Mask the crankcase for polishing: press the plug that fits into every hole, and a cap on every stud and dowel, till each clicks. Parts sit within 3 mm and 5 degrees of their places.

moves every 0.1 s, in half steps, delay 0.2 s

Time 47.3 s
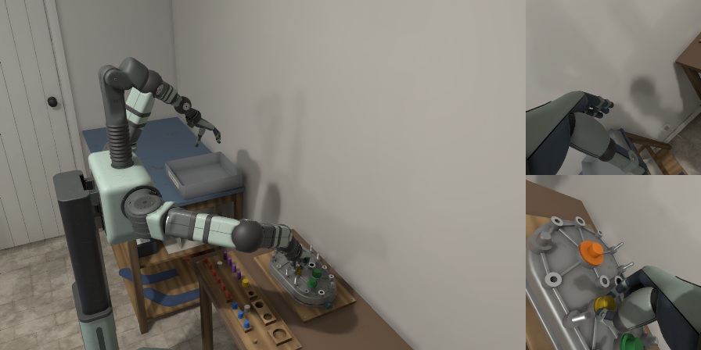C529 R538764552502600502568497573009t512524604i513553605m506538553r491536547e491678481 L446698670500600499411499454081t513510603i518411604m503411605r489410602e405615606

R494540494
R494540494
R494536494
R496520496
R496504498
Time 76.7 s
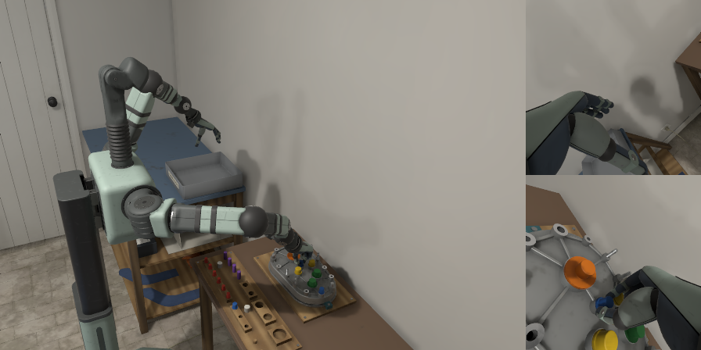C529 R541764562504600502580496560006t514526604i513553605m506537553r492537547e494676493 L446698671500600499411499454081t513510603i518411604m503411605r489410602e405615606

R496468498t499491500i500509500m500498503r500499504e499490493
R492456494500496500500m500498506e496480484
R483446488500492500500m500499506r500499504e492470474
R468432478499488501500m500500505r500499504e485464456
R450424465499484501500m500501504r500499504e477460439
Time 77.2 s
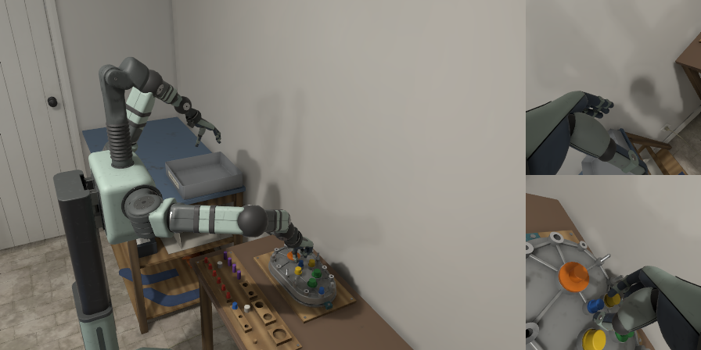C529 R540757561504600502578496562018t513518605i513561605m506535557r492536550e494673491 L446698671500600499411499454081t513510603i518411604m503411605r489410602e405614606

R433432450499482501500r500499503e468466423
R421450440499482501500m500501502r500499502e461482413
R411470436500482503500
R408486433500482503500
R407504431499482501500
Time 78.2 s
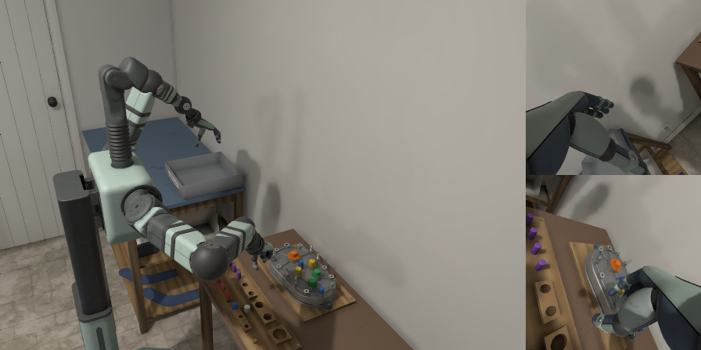C529 R501745532502600501556498583020t513517605i513562605m506537562r492534555e470674449 L446698670500600499411499454081t513510603i518411604m503411605r489410602e405614606

R434578455499482501500
R448586464499482501500
R467578477499486501500
R479560487500490500500
R489532494500494500500
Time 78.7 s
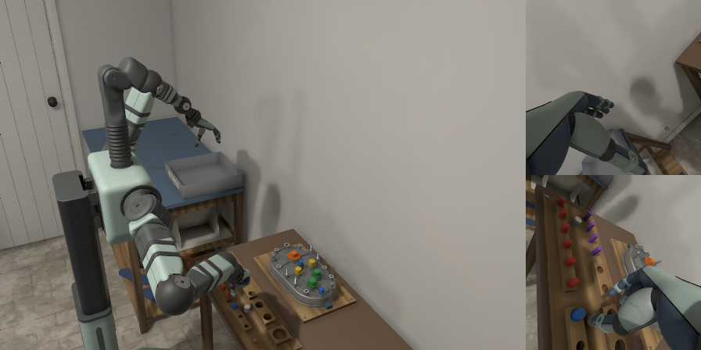C529 R484764520500600500542500591020t513517605i513562605m506537562r492534555e451690437 L446698670500600499411499454081t513510603i518411604m503411605r489410602e406615606

R496510498
hold
hold
R497512500t500502500i500499500
R499524499t500505500i500496500
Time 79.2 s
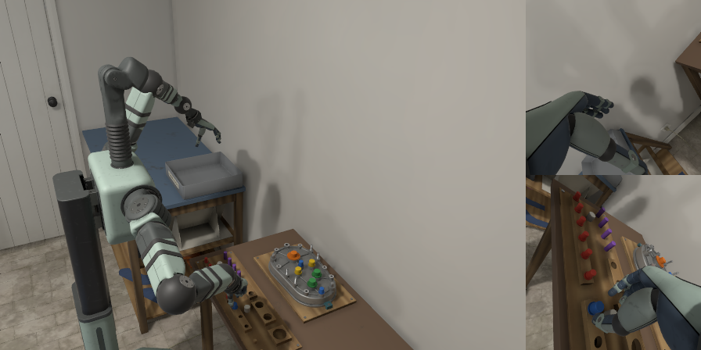C529 R483771519500600500539500592020t513517605i513562605m506537562r492534555e451690438 L446698670500600499411499454081t513510603i518411604m503411605r489410602e406615606

R500526500t500505500
R499520501t500505500i500496500
R497510500t500505500i500496500
Rt500504500i500496500
Rt500504500i500496500
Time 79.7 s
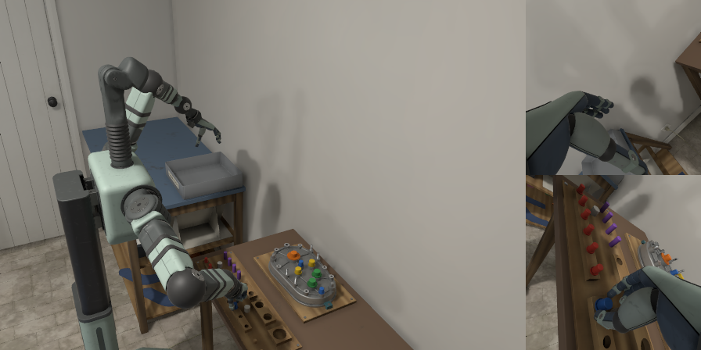C529 R483776519500600500539500592013t513522605i513558605m506537562r492534555e457687440 L446698671500600499411499454081t513510603i518411604m503411605r489410602e406615606

R497500500t500504500i500496500
Rt500504500i500495500
Rt499505500i500495500
Rt500502499i500498499
R497496500t500507498i501494498m500500499r500500499
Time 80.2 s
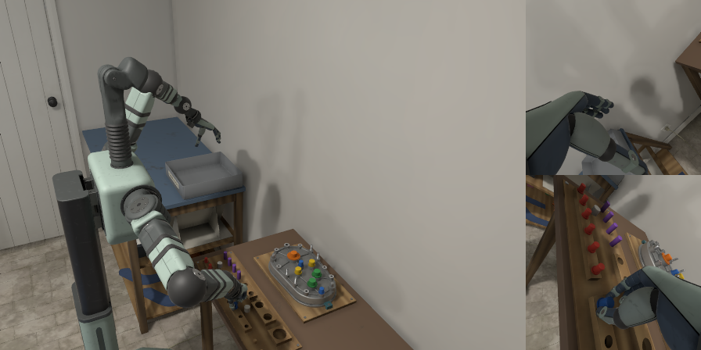C529 R483776519500600500539500592005t513527605i513553606m506537562r492534555e458687440 L446698670500600499411499454081t513510603i518411604m503411605r489410602e406615606

R497478500t501511496i502490496m500500497r500500497
R498460504
R507456516499502499500t501512496i502489496m500500497
R516462531499506499500m500500497r500500498
R534462553500508500500t501511497r500500498
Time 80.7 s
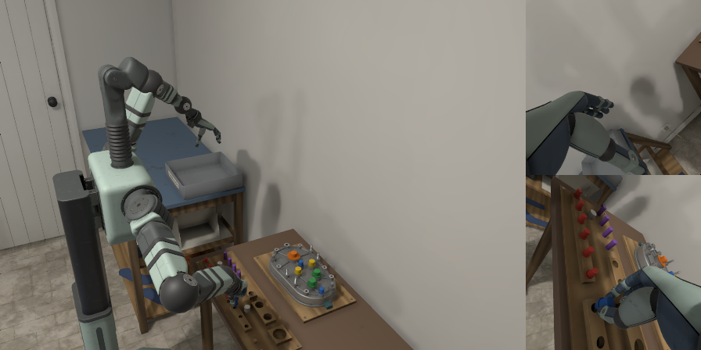C529 R483771519500600500539500592003t513528604i513552605m506537559r492534553e453689438 L446698670500600499411499454081t513510603i518411604m503411605r489410602e406615606

R547460572500510500500i501489497m500500497r500500498
R553462585500512500500e608428593
R553470590500512500500m500500498r500500498e595444605
R552476592500512500500m500500498
R553478590500512500500
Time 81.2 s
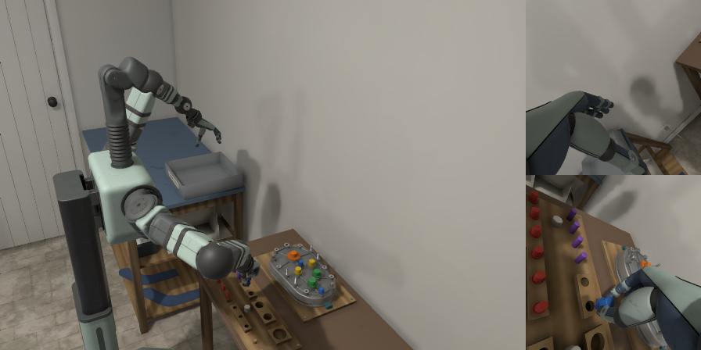C529 R495762536500600500547500588003t513528604i513552605m506537556r492534550e473676452 L447698671499600499411499454081t513510603i518411604m503411605r489410602e406615607

R553480590500512500500m500501498r500501498
R555482592501512499500
R555486592501512499500
R556488590500512500500e525498601
R556492590500512500500r500501500e519506601
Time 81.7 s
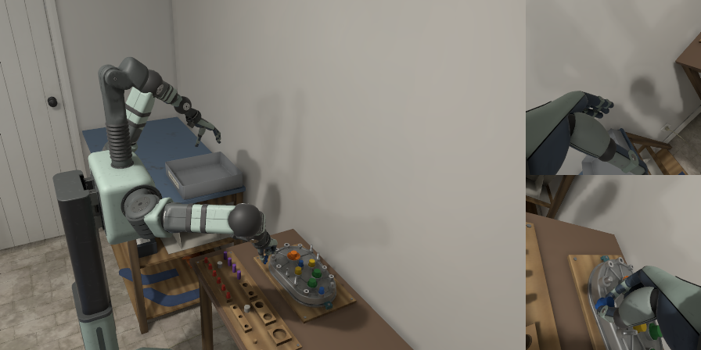C529 R509757560500600500556500583004t513528604i513552605m506538553r492535547e490666480 L446698671500600499411499454081t513510603i518411604m503411605r489410602e405615606

R556494590500514497500e512510599
R555500589500512497500e506518599
R552506586500512500500
R544510569500510500500
R530512549501508499500
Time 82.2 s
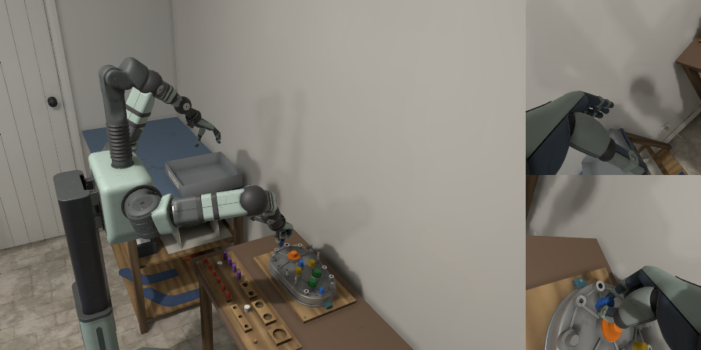C529 R525756584500600500565500576004t513528604i513552605m506538553r492536547e494667506 L446698671500600499411499454081t513510603i518411604m503411605r489410602e405615606

R516512523
R504512504
hold
R497502497
R499500499
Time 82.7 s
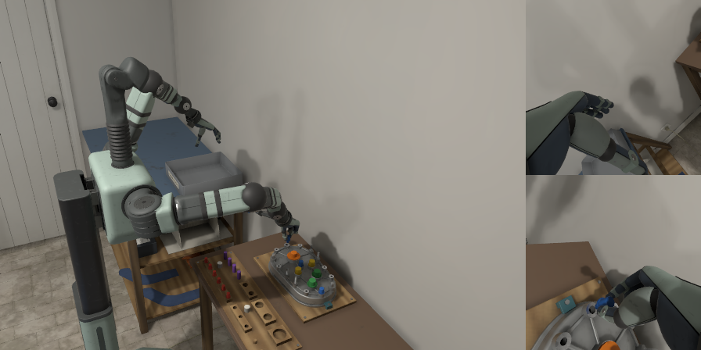C529 R530759593500600500568500573004t513528604i513552605m506538553r492536547e493672519 L446698671500600499411499454081t513510603i518411604m503411605r489410602e405615606

hold
hold
hold
R497498497
hold
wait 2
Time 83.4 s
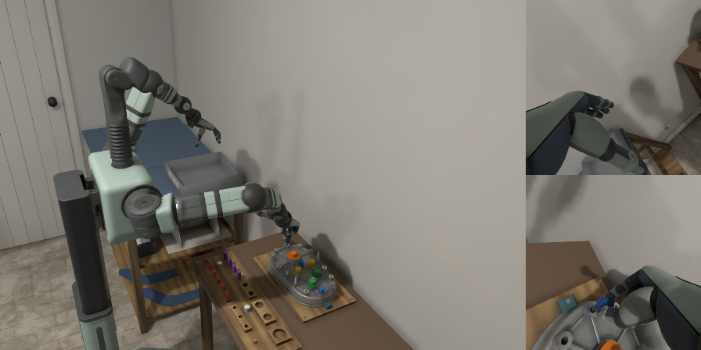C529 R530760593500600500568500573004t513528604i513552605m506538553r492536547e494672519 L446698671500600499411499454081t513510603i518411604m503411605r489410602e405615606

R494500494501500499500
R492504491504500499500
R493504493
R497506497
R499508501
R497512500
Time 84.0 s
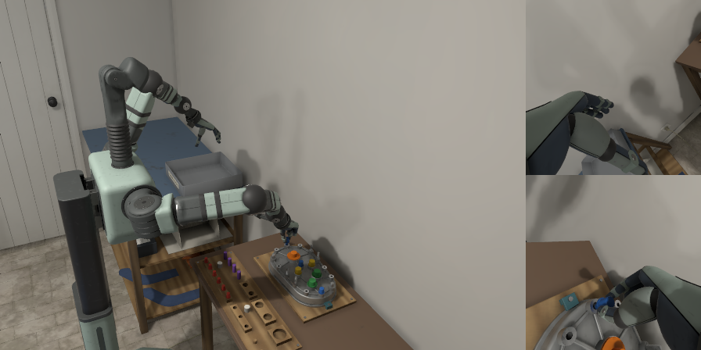C529 R530760592501600502568498573004t513528604i513552605m506538553r492536547e494673517 L446698671500600499411499454081t513510603i518411604m503411605r489410602e405615606

R497508500
hold
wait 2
R499508499t502513496i502487496
R499516499i502487495
R497522497
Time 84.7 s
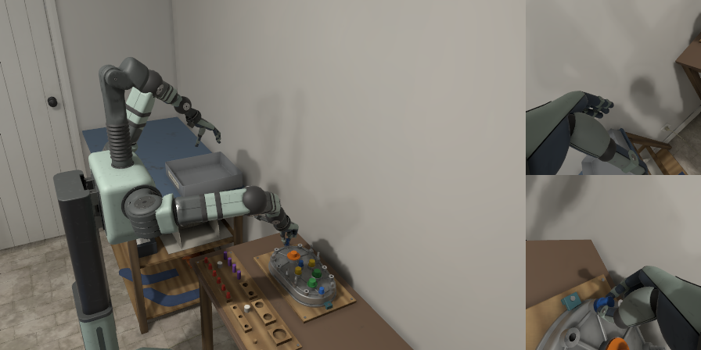C529 R530763592501600502568498573004t513528604i513552605m506538553r492536547e494674518 L446698671500600499411499454081t513510603i518411604m503411605r489410602e405615606

R497524494
R496530493
R495538491
hold
R496534493
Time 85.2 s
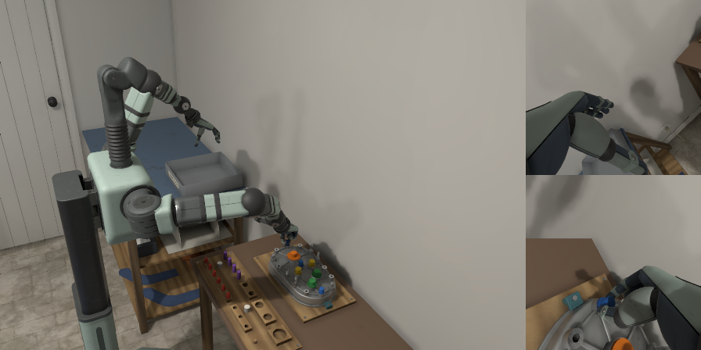C529 R530765592502600504568496573003t513529604i513551605m506538553r492536547e494676518 L445698670500600499411500454081t513510603i518411604m503411605r489410602e405615606

R497518494
R496502496
R497496497
R497494497
hold
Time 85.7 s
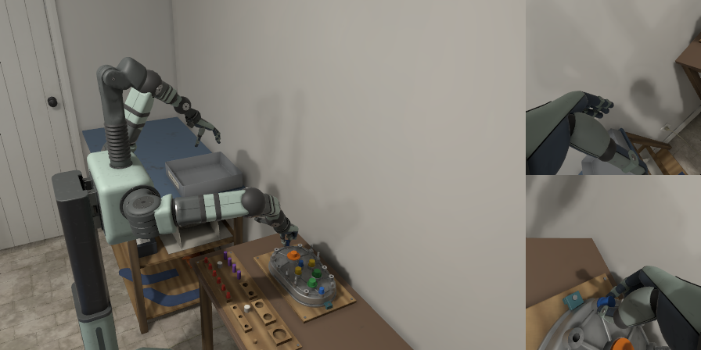C529 R530765592501600503568497573004t513528604i513551605m506538553r492536547e494676519 L446698671500600499411499454081t513510603i518411604m503411605r489410602e406615607

hold
hold
hold
Rt500510497i501490497
Rt500503499i500497499
Rt500499500i500501500
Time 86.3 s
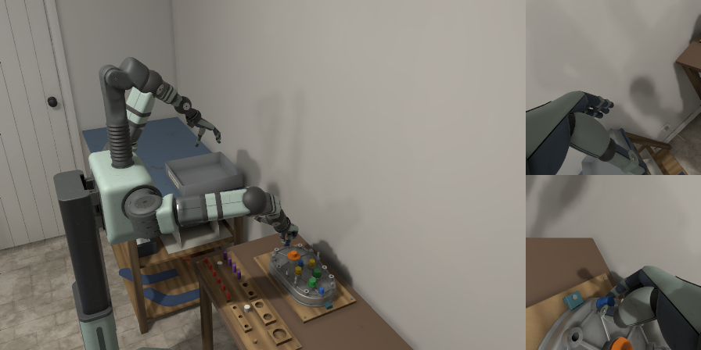C529 R530764592500600502568498573004t513528605i513553605m506538553r492536547e494675518 L446698671500600499411499454081t513510603i518411604m503411605r489410602e405615606

hold
Rt500499500
R499496499t500499500i500501500
R499484499t500497500i500502500e500496497
R497468497t500492500i500507500m500499502r500499502e500486492
R493456493500496500500t500492500m500500505r500499504e500476486
R485448487500490500500i500504500r500498505e499466476
R475436471499484499500m499500505r500499505e498456455
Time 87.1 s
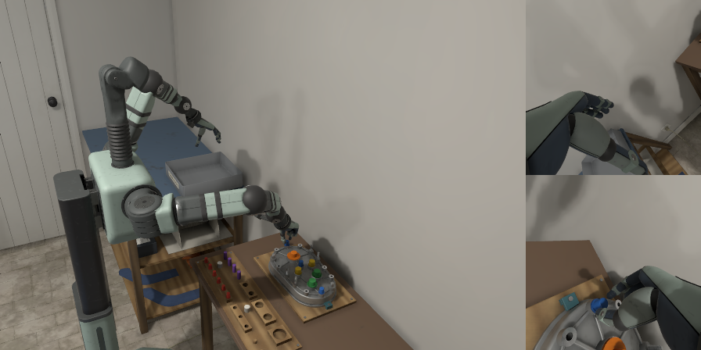C529 R530761592501600502568498573010t513524605i513556605m506538553r492535548e494673517 L446698671500600499411499454081t513510603i518411604m503411605r489410602e405614606

R461428454499480499500m499500504r500499504
R448434439500480500500m500499504r500500503
R436450428499480501500m500500502
R430468421499478501500
R428480419499478501500m500500501
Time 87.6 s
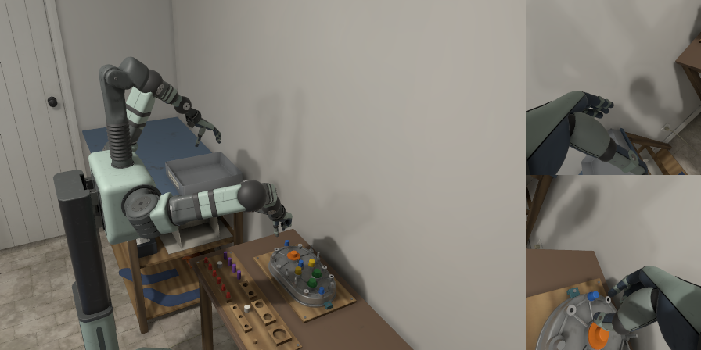C529 R520744581501600502556498583018t513519605i513561605m505537561r492534555e493661503 L446698671500600499411499454081t513510603i518411604m503411605r489410602e405614606

R427492418499478501500
R428502416499478501500e474516403
R428514416500478500500
R428522416500480500500
R428530419499480501500
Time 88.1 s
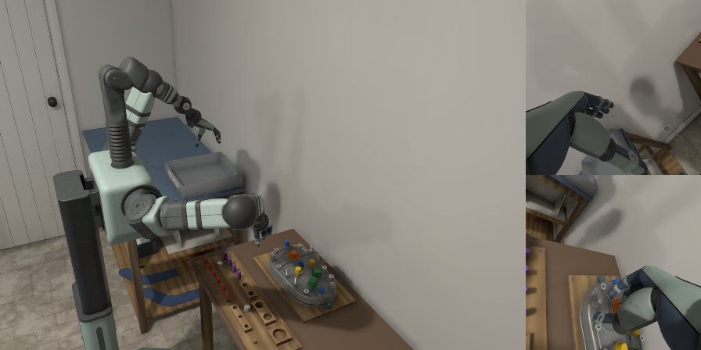C529 R502742560501600501538499592018t513518605i513561605m505537562r492534555e487658478 L446698671500600499411499454081t513510603i518411604m503411605r489410602e405615606

R431538425499478501500
R435550429499478501500
R441560435499478501500
R449574444499478501500
R459580454499480499500
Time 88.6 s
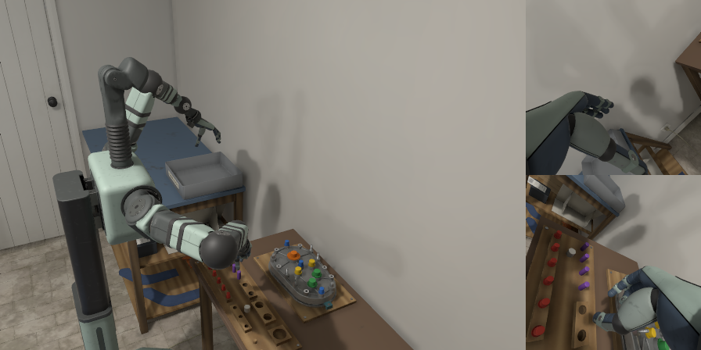C529 R484752540500600501520499598018t513518605i513561605m505537562r492534555e475670455 L446698670500600499411499454081t513510603i518411604m503411605r489410602e405615606

R472574468499484499500
R483556483499488499500
R492530494500492500500
R496510498
hold
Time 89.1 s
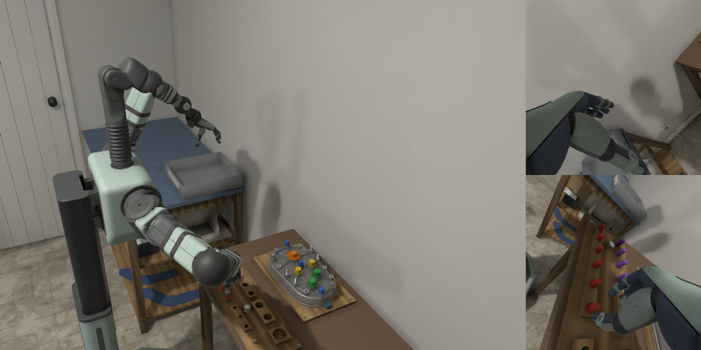C529 R477770531500600500506500600018t513518605i513561605m505537562r492534555e471679450 L446698670500600499411499454081t513510603i518411604m503411605r489410602e405615606

hold
hold
hold
R499498501
R498498504
hold
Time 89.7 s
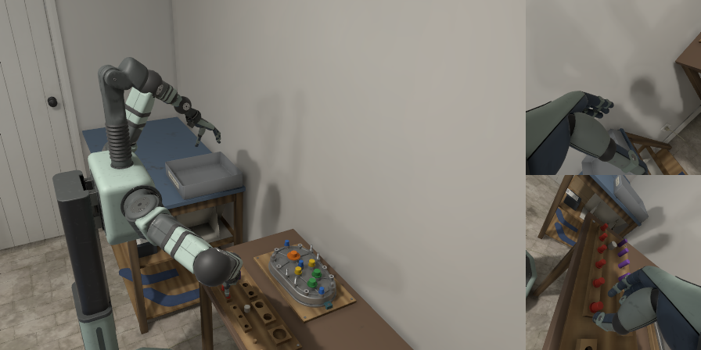C529 R477770531500600500505500600018t513518605i513561605m505537562r492534555e472679450 L446698670500600499411499454081t513510603i518411604m503411605r489410602e405615606

hold
hold
R497512500t500504500i500497500
R497526500t500505500i500495500
R499528499t500505500
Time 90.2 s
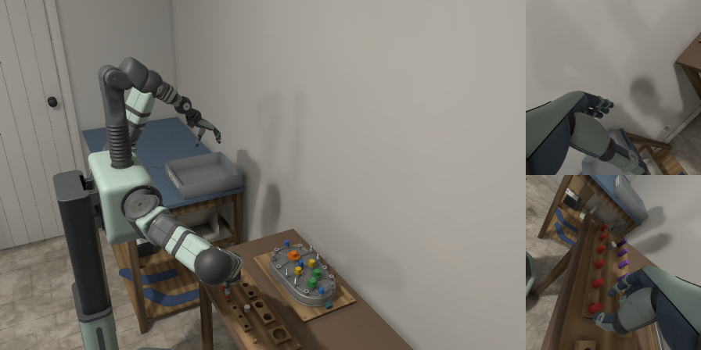C529 R477770531500600500505500600018t513518605i513561605m505537562r492534555e472679451 L446698671500600499411499454081t513510603i518411604m503411605r489410602e405615606

R500520500t500505500i500495500
R499510501t500504500i500495500
Rt499505500i500495500
R497500500t499505500i500495500
Rt500505500i501495500
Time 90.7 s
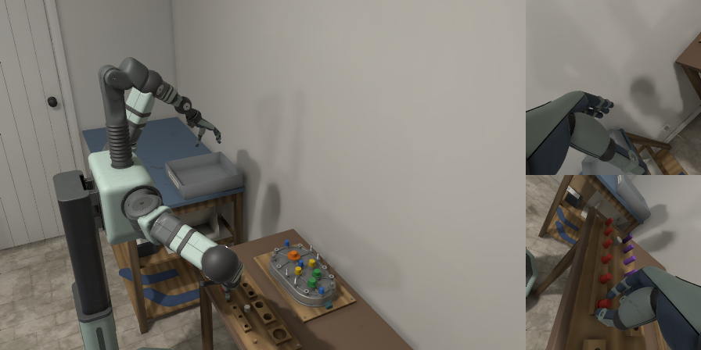C529 R477776531500600500505500600008t513525605i513554605m505537562r492534555e476680454 L446698671500600499411499454081t513510603i518411604m503411605r489410602e405615606

Rt500505500i501495500
Rt501503499i501496499
Rt501507497i501493497m500500498r500500498
R497496500i501493497m500500497
R497478500t501510497i501491497r500500497
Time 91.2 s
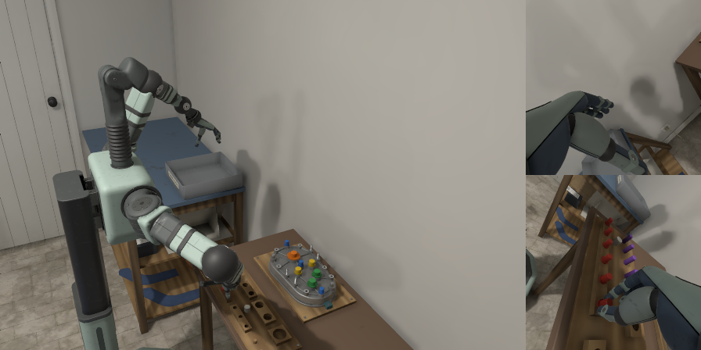C529 R477776531500600500505500600002t513529605i513550606m505537562r492534555e476680454 L446698671500600499411499454081t513510603i518411604m503411605r489410602e405615606

R500460500m500500497
R508460500500508500500r500500498
R521470499500516500500
R541472499500526500500m500500497r500500498
R557468498499532499500
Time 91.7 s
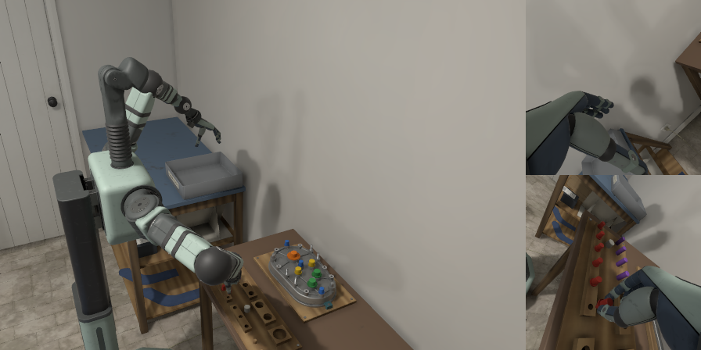C529 R478770531500600500509500600001t513530604i513550605m505537558r492534552e472679451 L446698670500600499411499454081t513510603i518411604m503411605r489410602e405615606

R565470499499536499500
R568474499500538500500t500508498m500500498r500501498
R569478497500538500500
R569480497499536499500e515490516
R571482499499536499500
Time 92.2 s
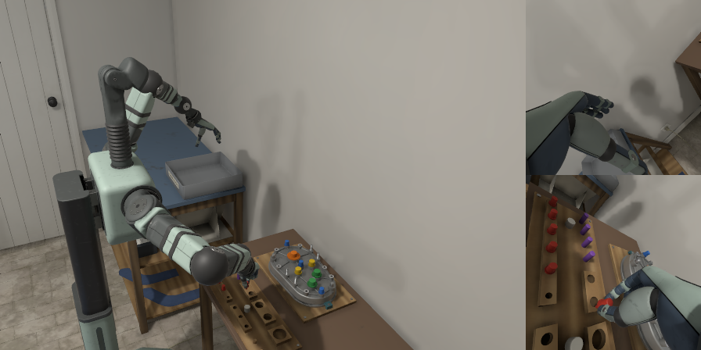C529 R492763530500600500535500594001t513530605i513550605m506537555r492534550e470677449 L446698670500600499411499454081t513510603i518411604m503411605r489410602e405615606

R571484499499538499500
R571484499500538500500
R569486497500538500500
R569486497499536499500
R572488497499536499500
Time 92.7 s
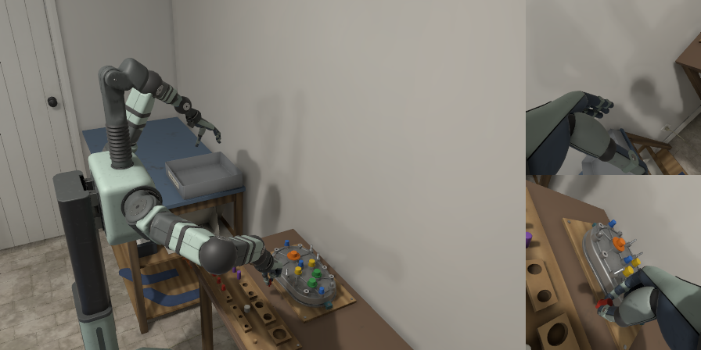C529 R513758529499600500567500574001t512529605i513549605m506537554r492535548e475673454 L446698670500600499411499454081t513510603i518411604m503411605r489410602e405615606

R572490497499536499500
R569494497501538499500e529492542
R569498497501538499500e530498546
R565506496499536499500e531498553
R552508500499530499500e526502547
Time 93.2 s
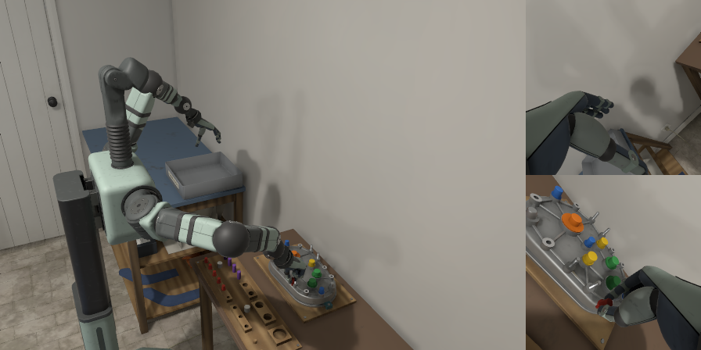C529 R533756529500600500588500548001t512529605i513549605m506537554r492535548e482669464 L446698671500600499411499454081t513510603i518411604m503411605r489410602e405615606

R535510499499522499500
R518510499500512500500
R503510497t501509498r500501500
R496508498
hold
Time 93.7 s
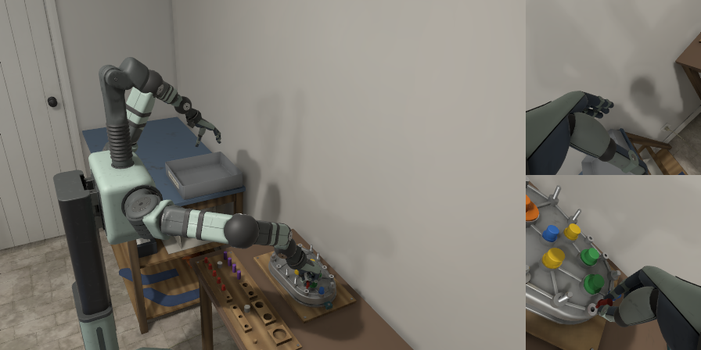C529 R544759528500600500596500529001t512529605i513549605m506537554r492535548e487669473 L446698671500600499411499454081t513510603i518411604m503411605r489410602e405615606

hold
hold
R497498500
R494500497503500500500
R494508497
R496514498
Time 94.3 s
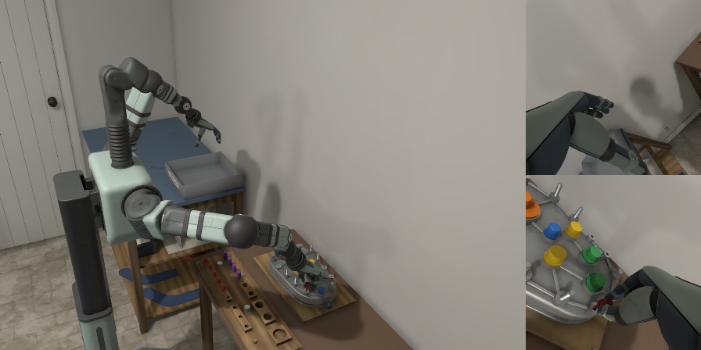C529 R543760528500600500596500529001t512530605i513549605m506537554r492536548e488670474 L446698671500600499411499454081t513510603i518411604m503411605r489410602e405615606

R497512500
R499504501t502509497i501492498
hold
hold
hold
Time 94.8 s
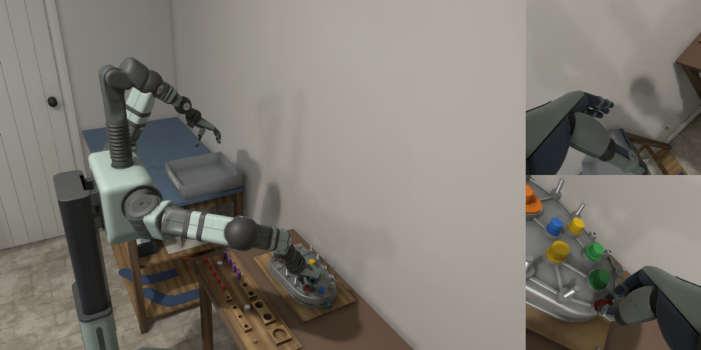C529 R543763528500600501596500529001t513530605i513550606m506537554r492536548e488671473 L446698671500600499411499454081t513510603i518411604m503411605r489410602e405615606

hold
hold
R496496498
hold
R497498500
hold
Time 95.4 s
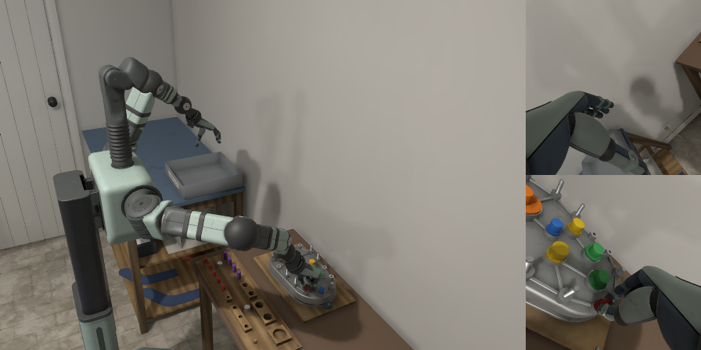C529 R543762528500600501596500529001t513530605i513550606m506537554r492536548e488671473 L446698670500600499411499454081t513510603i518411604m503411605r489410602e405615606

hold
R497508500t500510497i502487496r500500499
R497518500t500511496i502487495m500501499
R496524498
R493524498t501512496
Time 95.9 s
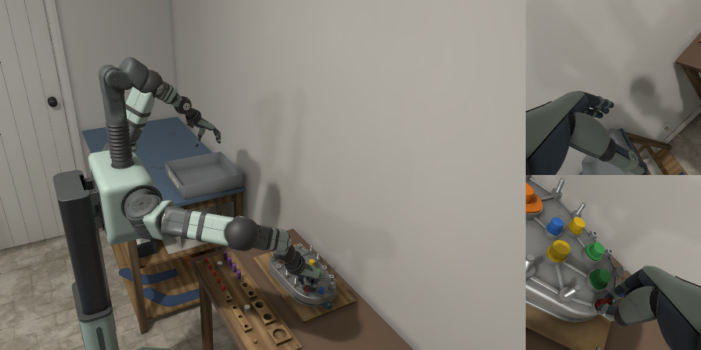C529 R543764528500600501596500529001t513530605i513550606m506537554r492536548e488671473 L446698670500600499411499454081t513510603i518411604m503411605r489410602e405615606

R492532497
R492538494
R492538494
R492534494
R493518496t502511497i502490497
